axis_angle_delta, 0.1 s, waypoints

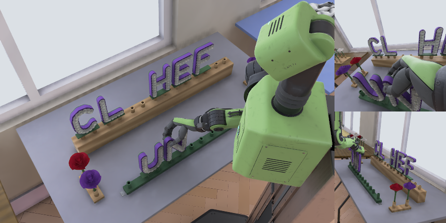R 348 -207 959, 47 52 -71, 75 -66 0, 23, tips 18 25 124, 24 63 126, 3 63 125, -11 63 121. Base. Camera 226 497 2055, 11 -61 -79, -98 -19 1

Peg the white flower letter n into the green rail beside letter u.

position: -0.1 0.1 0.0; rotation: -0.20 0.98 0.00 0.5; gripper: 1.1; thumb: 0.0 -0.1 0.0; index: 0.0 0.1 0.0; middle: 0.0 0.1 0.0; ring: 0.0 0.1 0.0
base: 0.0 0.0 0.0
